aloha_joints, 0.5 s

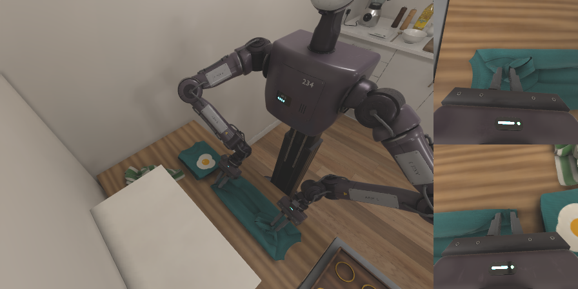R joints 76 22 -147 112 -8 -76 151, 378 -126 839, 71 -3 -70, -4 -100 0, 20. L joints 15 62 -95 119 47 -40 49, 340 189 854, 70 -10 -71, -14 -99 0, 16. Torso joints 845. Base. Camera 712 280 1725, -42 -51 -75, -75 66 -3
[0.270, 1.085, -1.660, 2.072, 0.821, -0.700, 0.848, 0.15, 1.326, 0.376, -2.573, 1.951, -0.135, -1.326, 2.632, 0.18, 0.845, 0.000, 0.000, 0.000]

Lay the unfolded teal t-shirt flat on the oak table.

[0.257, 1.105, -1.667, 2.121, 0.827, -0.734, 0.827, 0.22, 1.327, 0.393, -2.539, 1.994, -0.270, -1.323, 2.725, 0.22, 0.844, 0.000, 0.000, 0.000]
